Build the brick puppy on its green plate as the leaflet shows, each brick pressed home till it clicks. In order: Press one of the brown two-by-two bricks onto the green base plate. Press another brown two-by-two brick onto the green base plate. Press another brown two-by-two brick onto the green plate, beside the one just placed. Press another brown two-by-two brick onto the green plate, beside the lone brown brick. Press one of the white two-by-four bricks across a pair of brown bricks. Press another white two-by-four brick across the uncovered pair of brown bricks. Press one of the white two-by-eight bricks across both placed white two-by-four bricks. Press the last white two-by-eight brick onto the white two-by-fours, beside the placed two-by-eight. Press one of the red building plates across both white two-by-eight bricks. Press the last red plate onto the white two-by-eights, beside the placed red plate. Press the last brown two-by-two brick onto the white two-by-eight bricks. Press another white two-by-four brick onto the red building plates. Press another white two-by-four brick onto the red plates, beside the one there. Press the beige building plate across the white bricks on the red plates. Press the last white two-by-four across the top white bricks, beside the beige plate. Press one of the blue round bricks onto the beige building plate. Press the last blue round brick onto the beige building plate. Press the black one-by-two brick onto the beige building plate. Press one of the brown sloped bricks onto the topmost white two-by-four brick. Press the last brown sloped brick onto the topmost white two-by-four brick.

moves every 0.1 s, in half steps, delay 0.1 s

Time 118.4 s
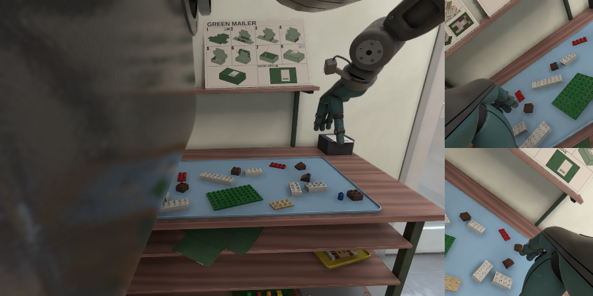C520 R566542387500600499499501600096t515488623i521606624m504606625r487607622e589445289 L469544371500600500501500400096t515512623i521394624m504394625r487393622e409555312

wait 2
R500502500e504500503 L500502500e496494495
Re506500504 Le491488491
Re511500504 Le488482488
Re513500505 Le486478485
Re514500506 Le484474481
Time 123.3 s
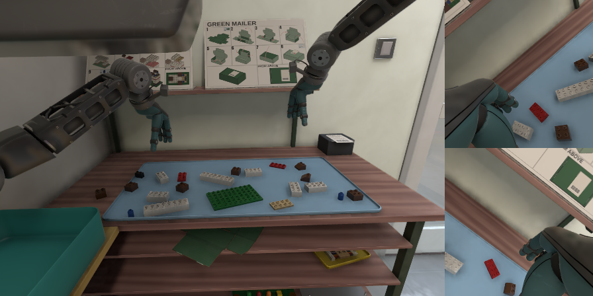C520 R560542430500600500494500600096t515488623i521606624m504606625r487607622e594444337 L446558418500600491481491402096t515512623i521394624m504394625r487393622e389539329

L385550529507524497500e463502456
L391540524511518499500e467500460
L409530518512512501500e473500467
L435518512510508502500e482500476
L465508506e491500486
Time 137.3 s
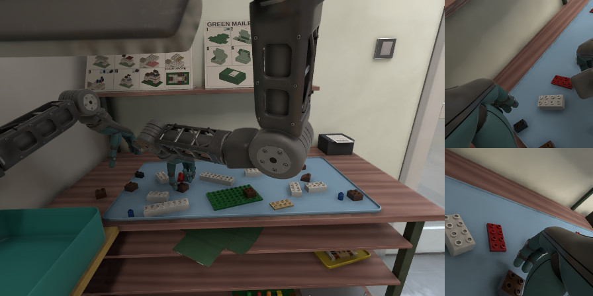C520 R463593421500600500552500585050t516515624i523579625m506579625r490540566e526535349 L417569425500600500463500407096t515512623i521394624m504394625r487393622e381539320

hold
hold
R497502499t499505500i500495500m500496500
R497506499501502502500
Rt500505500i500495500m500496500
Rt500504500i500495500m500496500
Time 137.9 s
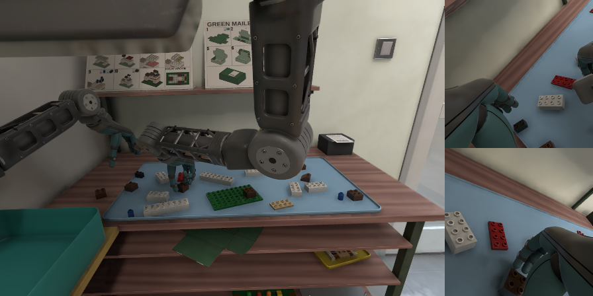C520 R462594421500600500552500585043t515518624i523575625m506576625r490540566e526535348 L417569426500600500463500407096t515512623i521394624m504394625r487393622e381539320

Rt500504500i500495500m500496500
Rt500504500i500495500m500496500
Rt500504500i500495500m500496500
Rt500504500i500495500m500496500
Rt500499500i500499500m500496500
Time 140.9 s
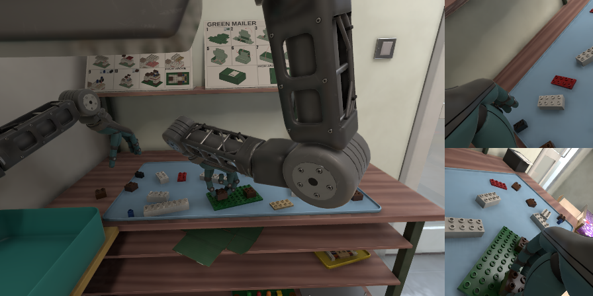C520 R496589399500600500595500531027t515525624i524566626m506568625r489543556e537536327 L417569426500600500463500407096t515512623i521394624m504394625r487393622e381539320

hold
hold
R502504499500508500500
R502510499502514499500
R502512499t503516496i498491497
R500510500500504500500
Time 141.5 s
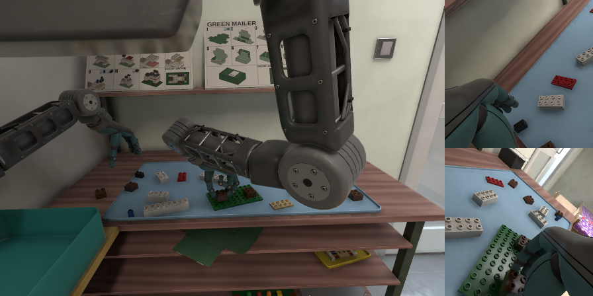C520 R496590399500600500597500526027t515525624i524566626m506568625r489543556e535537327 L417569426500600500463500407096t515512623i521394624m504394625r487393622e381539320

R501508502
R501508502
hold
hold
hold
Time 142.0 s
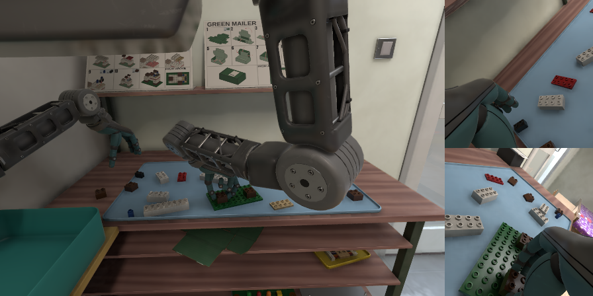C520 R496592399500600500597500525027t516525624i523566625m506567625r489543556e535537327 L417569426500600500463500407096t515512623i521394624m504394625r487393622e381539320

R501504497t503524492i498487496m500490496r500500501
R500508496t504534487i498482494m500486494
R501512493t504534487i498481494
R503514492m499485494
R503514492r500500499
R502514490
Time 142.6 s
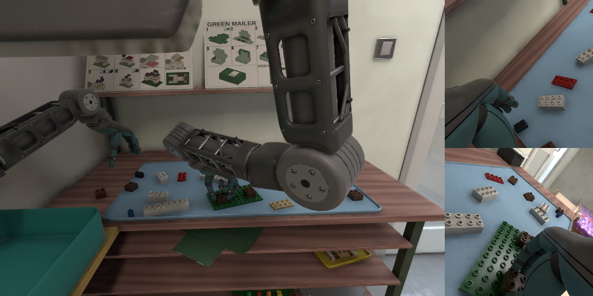C520 R496593399500600501597500525026t516526624i524566626m507567624r489543556e535537326 L417569426500600500463500407096t515512623i521394624m504394625r487393622e381539320

R504516489
R503518488
hold
R503518488
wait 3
Li501500500r500508501
Li502500500m501500500r500538496
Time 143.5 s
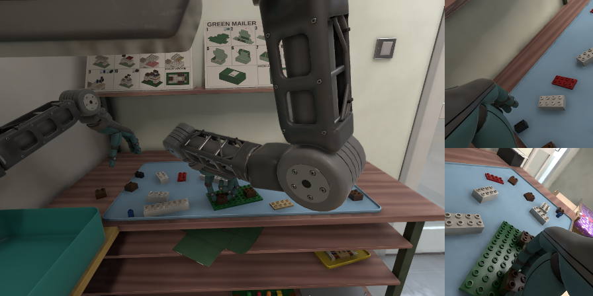C520 R496593399500600502597500525026t516526624i524566626m507567624r489543556e535537326 L417569426500600500463500407096t515512623i521394624m504394625r488395622e381539320

Lm502500500r502562471
Li502500500r502551450
Lr503525456
Lr501504475
hold
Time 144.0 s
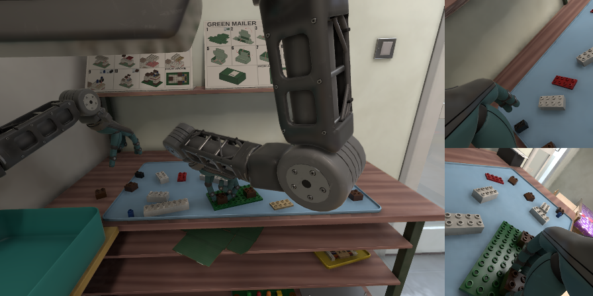C520 R496593399500600502597500525026t516526624i524566626m507567624r489543556e535537326 L417569426500600500463500407096t515512623i524395624m506394625r490461570e381539320

Lr500499496
R502514490t501518495i499491497m499492497 L500510496t500489501i500515501m500512500e493498499
R501504497t499500500i500499500m500499500 L500526496t500488501r500500499e475496499
R500500500t500498500i500502500m500502500 L499546494t500486501i500512500m500512500e470496497
R500500500t500497500i500504500m500504500 L498564492t500488500i500511500m500512500
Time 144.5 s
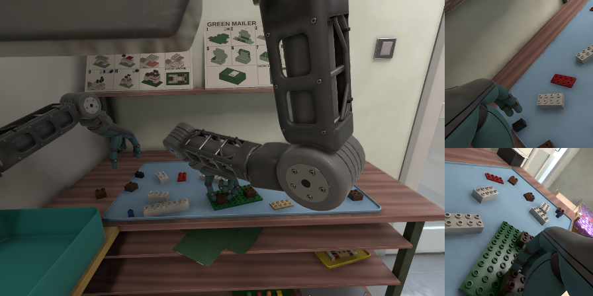C520 R496593399500600500597500525029t516523625i524567626m507568625r489543556e535537327 L417573426500600500463500407076t515500624i524410625m506406625r490460566e377538320

R500494500t500491500i500512500m500511500r500499502 L501568493t500488500i500512500m500512500
R500482500t500490500i499512500m500512501r501498506 L501560493t500488500i500511500m500512500
R500470500t499493500i499508500m500506501r501498508 L501542497t500489500i500505500m500511500
R501462502t499498500i500502500 L500526500t500497500i500504500m500505500
R520462504500496500500r500499504 L500512500t500498500m500503500
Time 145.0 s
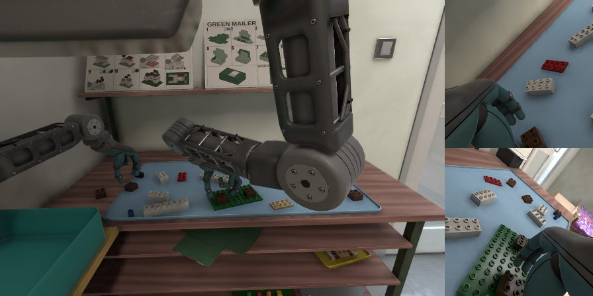C520 R496588399500600500597500525051t515514624i524579626m507579625r490541563e535537327 L417586424500600500463500407044t515483625i524423626m506424625r490460566e377538318

R549466510500492500500t500501500i500499500 L500504500t500498500i500502500m500502500
R581474512499486498500r500500502e574474493 Lt501489498i499506499m500506498r500500498
R603478515499482498500e592464489 Lt500496499i500502499m500502499r500500499
R613480518500480500500e599454485 Lt500501500i500499500m501499500r500500501
R616482519500480500500e597446480 Lr500500501
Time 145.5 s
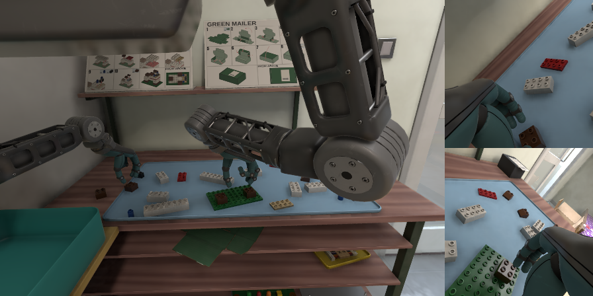C520 R513581401501600500594500535049t515515624i524579626m507579626r490540566e548532325 L417586424500600500463500407034t516477623i524428625m506428624r490460565e377538318

R614482520500480500500e593438481 Lm500498501
R614482520500480500500e589430481 Li500499500
R616484519500482500500e585424483
R616484519500482500500e582418485
R615484518500480500500e575412486
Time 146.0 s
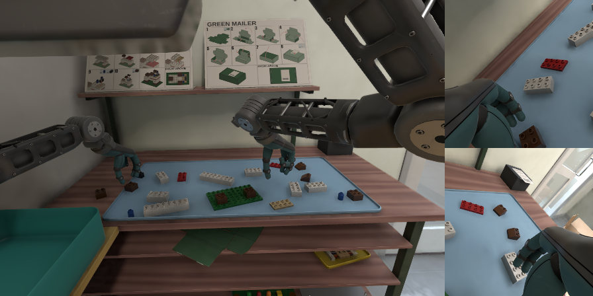C520 R542577406500600500586500550049t515515624i524579626m507579626r490540566e571516320 L417586424500600500463500407040t515481624i524425625m506425625r490460566e377538318

R615482518499480498500e568406489
R616482519499480498500
R614482520500480500500
R614482520500480500500
R612480519500480500500
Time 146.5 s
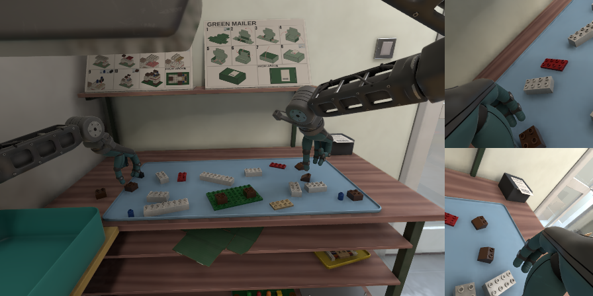C520 R574573410501600499575500566049t515515624i524579626m507579626r490540566e589489317 L417586424500600500463500407040t515481624i524425625m506425625r490460566e377538318

R604482518502482499500e520444490
R592486515502484499500e512462492
R577490512500488500500e504484489
R561490511500490500500e497504484
R541494507e494514487
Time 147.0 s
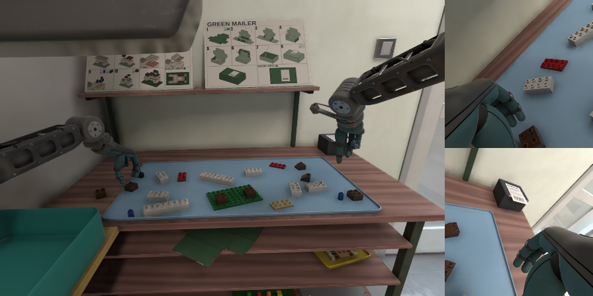C520 R596569414500600499566500575049t515515624i524579626m507579626r490540566e592481314 L417586425500600500463500407040t515481624i524425625m506425625r490460566e377538318

R524496504501496497500
R510498502
R504500500
hold
hold
hold
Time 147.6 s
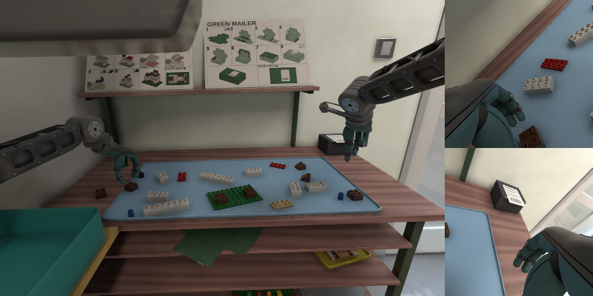C520 R600569414502600499564499577049t515515624i524579626m507579626r490540566e591482313 L417586424500600500463500407040t515481624i524425625m506425625r490460566e377538318

L501508502e493498503
L501516506e486498509
L501528506e479496512
L500532504e485498510
L500526500e493498503
L500516500501498497500
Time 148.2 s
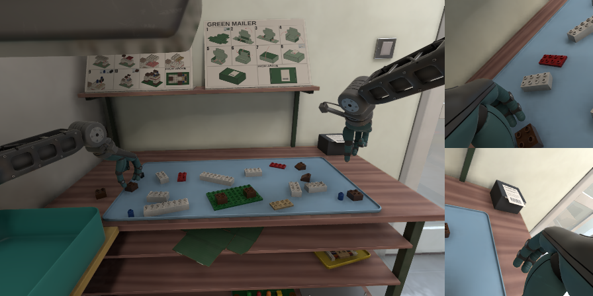C520 R599569414502600499564499577049t515515624i524579626m507579626r490540566e591482313 L417592425500600500463500407040t515481624i524425625m506425625r490460566e374538320

hold
L500502500500500500500
hold
hold
hold
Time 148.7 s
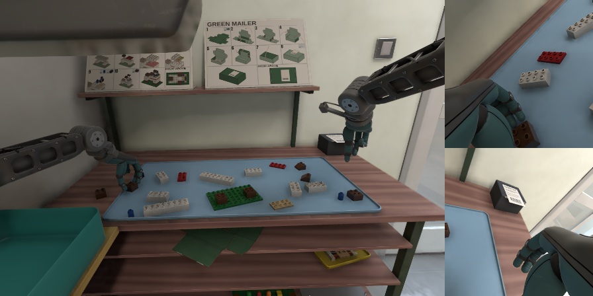C520 R599569414502600499564499577049t515515624i524579626m507579626r490540566e591482313 L417593425500600500463500407040t515481624i524425625m506425625r490460566e374538320

L500504500t500495500i500505500m500505500
L500506500
Li500505500m500505500
Lt500497500i500505500m500505500
Lt500497500i500505500m500505500
Lt500501500i499500500m500501500
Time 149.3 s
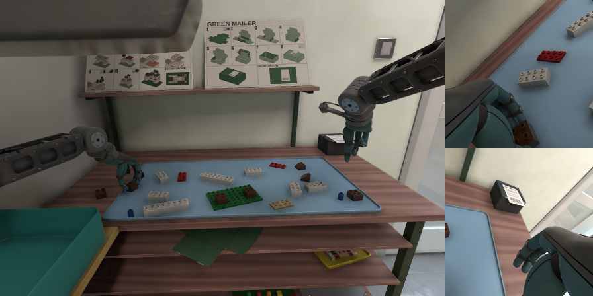C520 R599569414502600499564499577049t515515624i524579626m507579626r490540566e591482313 L417594426500600500463500407029t515476624i524432625m506432626r490460566e374538320

Lt500495499i500501499m500502499r500500499
Lt501489498i499504499m500504498r500500497
Lt501485497i500506499m500506498
Lm500506498r500500497
Lt501486496i499508498m500508497r500500497
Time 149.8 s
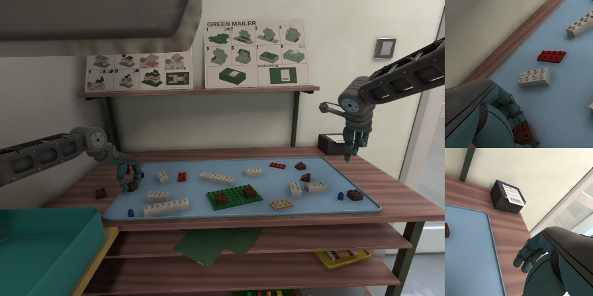C520 R599569414502600499564499577049t515515624i524579626m507579626r490540566e591482313 L417594425500600500463500407027t516475624i524432625m506432625r490460564e374538320

Lr500500497
Lr500500497
L500496500r500499497
L500486500
L500472500
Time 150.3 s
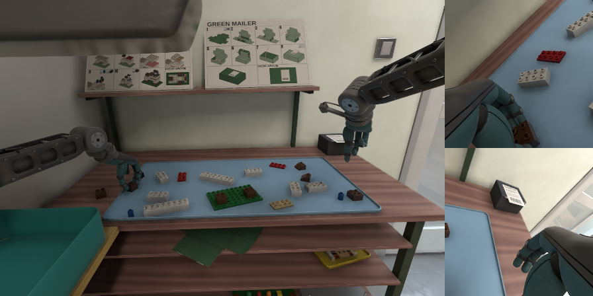C520 R599569414502600499564499577049t515515624i524579626m507579626r490540566e591482313 L417593425500600500463500407027t516475624i524433625m506433625r490459558e374538320

L500460500r500499498
L500458500
L500464500
L500474500r500499499
L498484501
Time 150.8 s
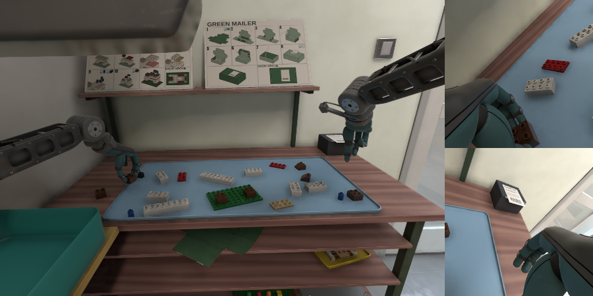C520 R599569414502600499564499577049t515515624i524579626m507579626r490540566e591482313 L417585425500600500463500407027t516475624i524433625m506433625r490458556e373537320

hold
L500498500
hold
hold
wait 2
L510500502
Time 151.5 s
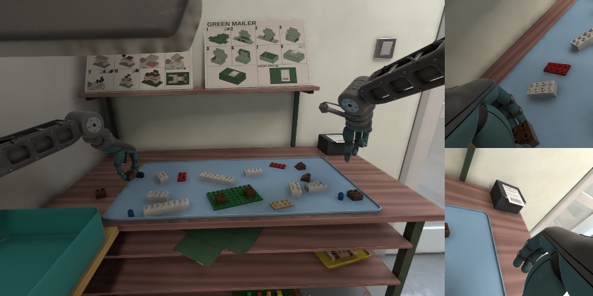C520 R599569414502600499564499577049t515515624i524579626m507579626r490540566e591482313 L417583425500600500463500407027t516475624i524433625m506433625r490457556e373537320

L530500503500506500500
L563496505500514500500e511502528
L594494506500524500500e515502544
L622492505500530500500e523500558
L646490498500538500500e531496569
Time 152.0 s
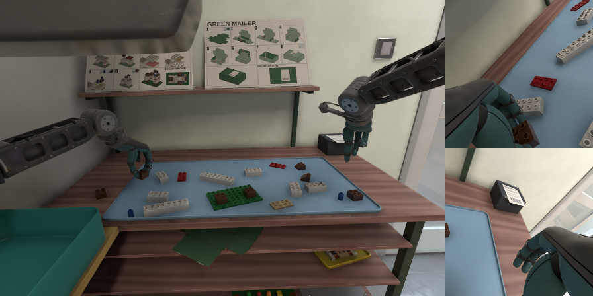C520 R599569414502600499564499577049t515515624i524579626m507579626r490540566e591482313 L435582426500600500451500413027t516475624i523433625m506433625r490457556e377538328

L661486489500542500500e533492577
L665486478500548500500e534486584
L660490467499550498500e532482584
L646494458499552498500e531476583
L626502452499548498500e526472576
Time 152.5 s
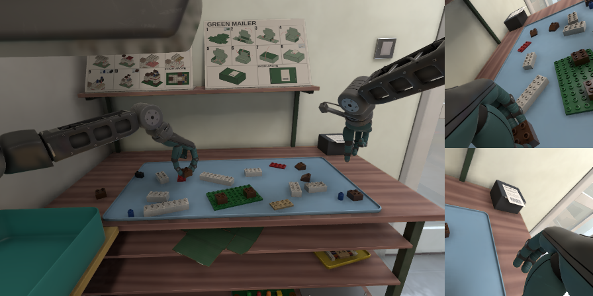C520 R600569414502600499564499577049t515515624i524579626m507579626r490540566e591482313 L474580420499600500420500440027t516475624i523433625m506433625r490457556e386534348

R500500500 L602510453499544498500e520470568
L573516458499538498500e514472557
L549518468499532498500e508476545
L529516477499522498500e505482533
L516510488499514498500e502488519
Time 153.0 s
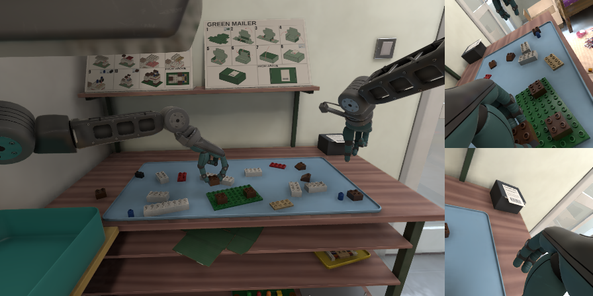C520 R600569414502600499564499577049t515515624i524579626m507579626r490540566e591482313 L491583410499600500406499466027t516475624i523433625m506433625r490457556e389528360

L508504494e502494508
hold
hold
hold
L498514501
L498528501
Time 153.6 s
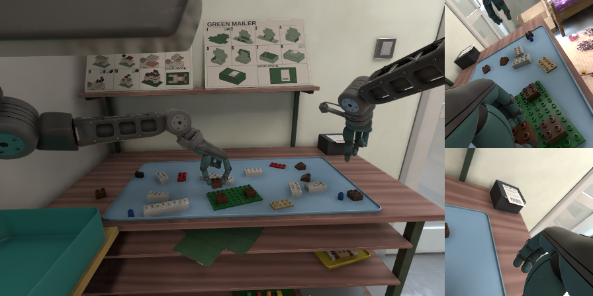C520 R600569414502600499564499577049t515515624i524579626m507579626r490540566e591482313 L493584409500600500405500469027t516475624i523433625m506433625r490457556e390527362

L499530498
L500516500
L500506500
hold
hold
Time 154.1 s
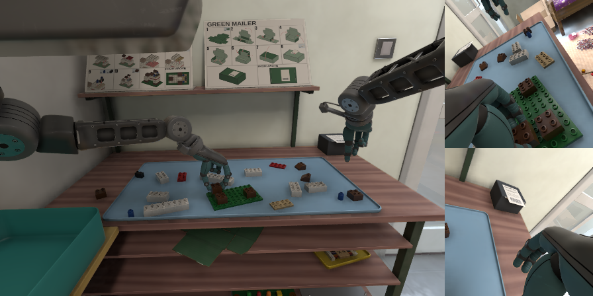C520 R600569414502600499564499577049t515515624i524579626m507579626r490540566e591482313 L493589409500600500405500469027t516475624i523433625m506433625r490457556e391527362

L505506496
L508510494498500501500t500486497i500507498m499507498
L507512492
L504508494
L500510496
L501508497
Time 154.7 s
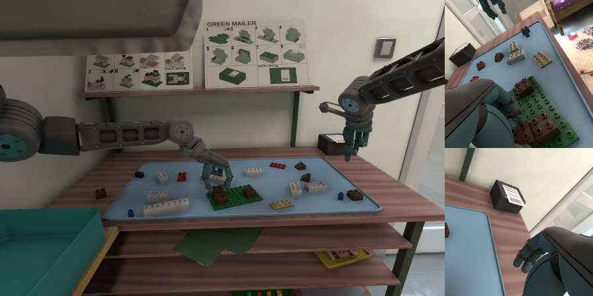C520 R600569414502600499564499577049t515515624i524579626m507579626r490540566e591482313 L494591408500600499405500469027t515475624i524433625m506433625r490457556e392528361

hold
hold
hold
L502498499
L502496499
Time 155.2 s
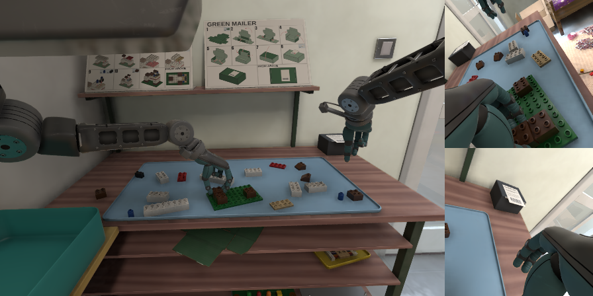C520 R599569414502600499564499577049t515515624i524579626m507579626r490540566e591482313 L494591408500600499405500469027t514475624i524434625m506433625r490457556e392528361

L503496501500498500500
L504498500500496500500
L502502499t502485496i499506499
L499506498
hold
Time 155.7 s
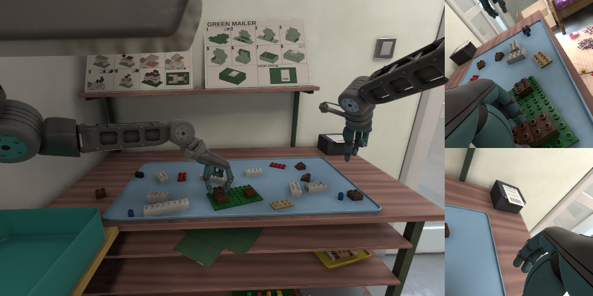C520 R600569414502600499564499577049t515515624i524579626m507579626r490540566e591482313 L494591408500600499405500468027t515475624i524433625m506433625r490457556e393528360

hold
hold
L499504498t503477493i498511497m500511496r500500501
L496508497t504468488i498516495m500516494
L496514495t504467488
L495516494i498517495
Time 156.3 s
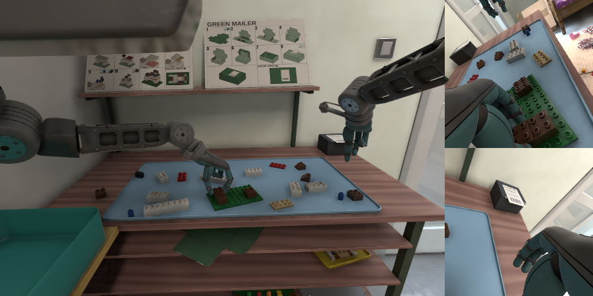C520 R600569414502600499564499577049t515515624i524579626m507579626r490540566e591482313 L494592408500600499405500468025t515474624i524433625m506433625r490457556e392528360

L492518493t504467487m499517493r500500499
L492518493
L491520491
L490522489
L490524489
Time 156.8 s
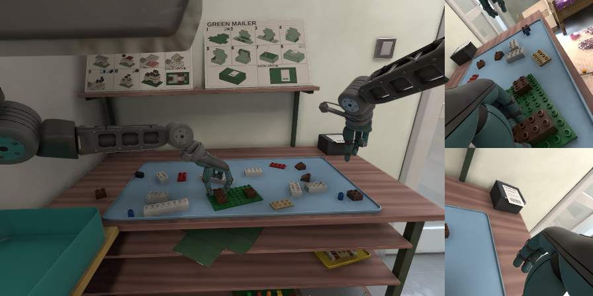C520 R600569415502600500564499577049t515515624i524579626m507579626r490540566e591482313 L494593408501600500405501468025t515473624i524433625m506433625r490457555e392529359

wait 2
L495514494t501483495i499509498m500509497
L499506498t501500500i500501500m500501500
L499504498t500502500i500498500m500498500
L499502498t500503500i500496500m500496500
L499492498t500508500i500491500m500491500r500501503
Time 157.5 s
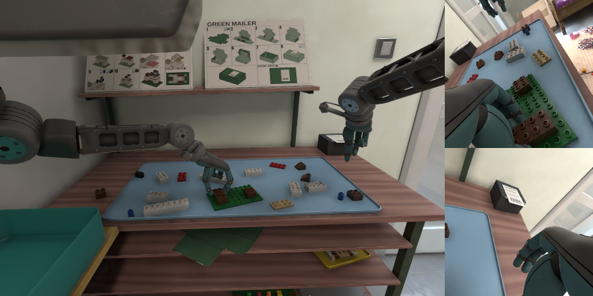C520 R600569414502600499564499577049t515515624i524579626m507579626r490540566e591482313 L494593407500600499405500468030t515476624i524431625m506431625r490457555e393528360

L499478498i500492500m500491500r500502506
L500470500t500504500i500496500m500496500r500503506
L499472503r500501506
L501474502m500502500r500500504
L500474500r500500503
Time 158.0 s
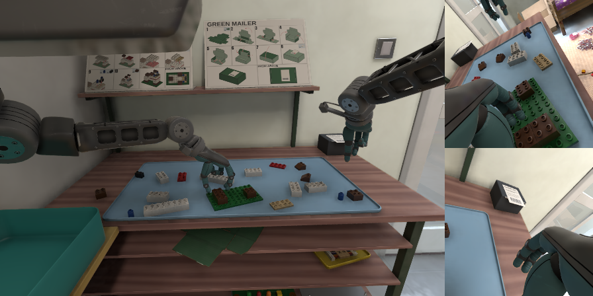C520 R600569414502600499564499577049t515515624i524579626m507579626r490540566e591482313 L494587407500600499405500468044t515482624i524423626m506423625r490460563e391528361

L500480500i500501500r500500502
L500488500
hold
hold
hold
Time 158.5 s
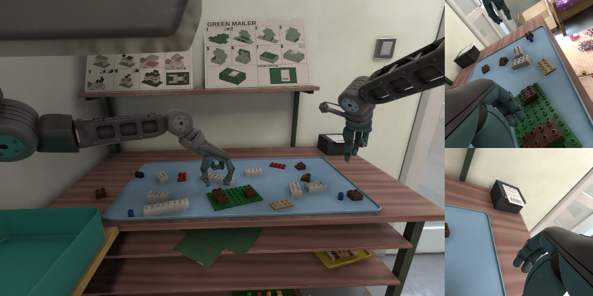C520 R600569414502600499564499577049t515515624i524579626m507579626r490540566e591482313 L494584407500600499405500468043t515482624i524424626m506424625r490460566e391528361

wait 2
L496496502
L489486510e496506491
L476474520499500498500e494512483
L462464527e491516473
L444458536501500497500e488516466
L426456540e488518461
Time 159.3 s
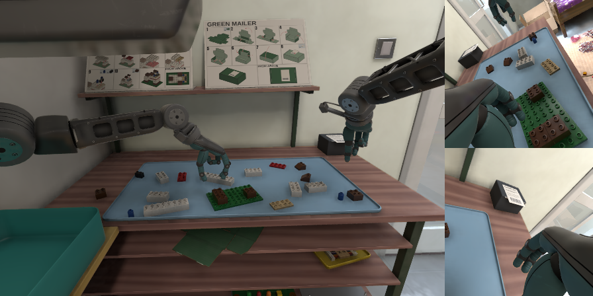C520 R600569414502600499564499577049t515515624i524579626m507579626r490540566e591482313 L488578411501600499405500468043t515482624i524424626m506424625r490460566e389530356

L413462540e487518460
L407468536501500502500e488518461
L409476528e490514465
L423482520502500504500e491510471
L445490511e493506481
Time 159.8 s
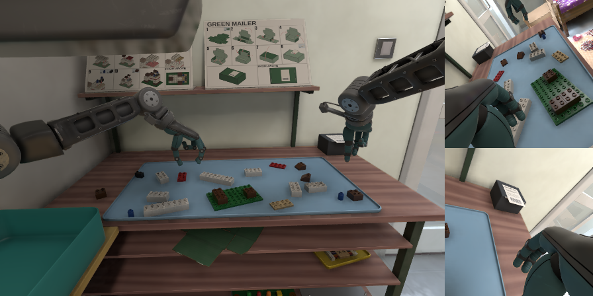C520 R600569414502600499564499577049t515515624i524579626m507579626r490540566e591482313 L467570420501600500405501468043t515482624i524424626m506424625r490460566e385534347

L472496507e497504490
hold
hold
L502500499
hold
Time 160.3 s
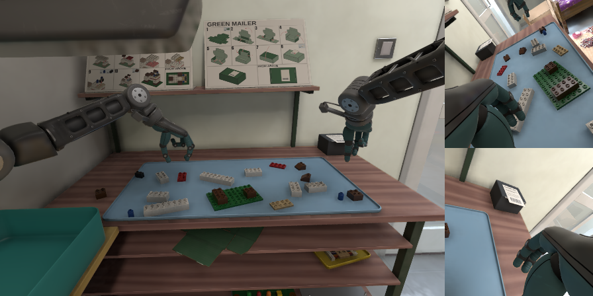C520 R600569414502600499564499577049t515515624i524579626m507579626r490540566e591482313 L462569422500600500405500468043t515482624i524424626m506424625r490460566e385535346

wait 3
R504498500
R509494500499498498500e497506495
R518490500496496497500e493516490
R524488499496496495500e489526486
R528488498496494495500e485532483
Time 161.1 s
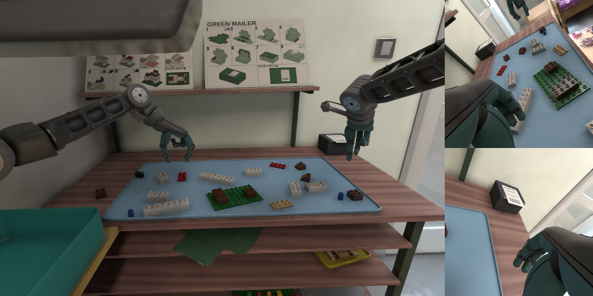C520 R602567414503600498563500578049t515515624i524579626m507579626r490540566e590484312 L462569422500600500405500468043t515482624i524424626m506424625r490460566e385535346

R533486495495494494500e481538480
R538486491495492494500e479540479
R539488488493490495500e474546479
R537492484491488495500e468554480
R534496479492486497500e463560483
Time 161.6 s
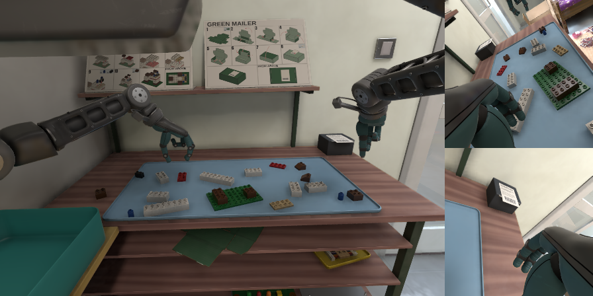C520 R611564412508599493557501582049t515515624i524579626m507579626r490540566e584495307 L462569422500600500405500468043t515482624i524424626m506424625r490460566e385535346

R532500474490484498500e457562485
R526506472491482500500e453564490
R519514471490480503500e449566496
R509522469491476504500e445566500
R503528470494474505500e440564505
